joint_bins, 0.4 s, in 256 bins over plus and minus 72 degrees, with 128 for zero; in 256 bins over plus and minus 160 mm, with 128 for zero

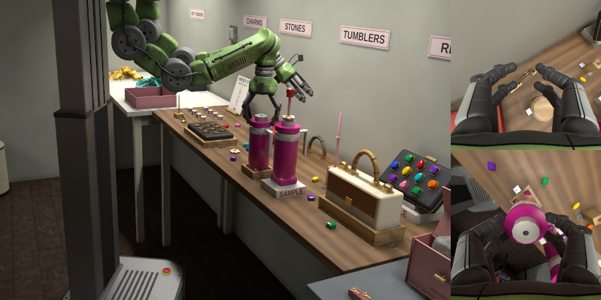R joints -18 8 34 73 113 156 137, 514 -53 200, 0 0 -100, 100 -9 0, 63, tips 19 -40 147, 18 39 146, -18 40 147, -18 -39 146. L joints 3 -7 49 67 27 -76 103, 679 200 240, 71 -7 -70, -9 -100 0, 30, tips 18 23 147, 18 -23 147, -18 -23 147, -18 23 147. Torso joints 832. Base. Camera 524 -1564 593, -8 94 -32, 99 9 3

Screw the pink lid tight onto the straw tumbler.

128 128 128 128 128 128 128 137 128 121 128 128 136 128 128 137 129 128 120 128 128 128 128 128 128 128 128 60 128 128 128 128 128 128 128 128 128 128 128 128 128 128 128 128
